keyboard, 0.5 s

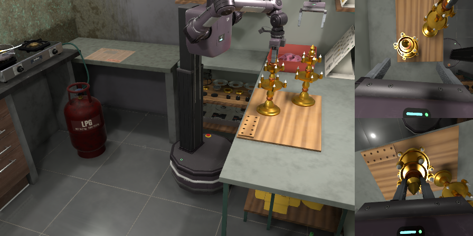R 494 655 1672, 0 100 0, 48 0 88, 31. L 724 528 1845, -16 93 -32, -90 0 44, 110. Base. Camera 1763, -2 51 86, 100 4 0

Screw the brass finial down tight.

R> w1 z13
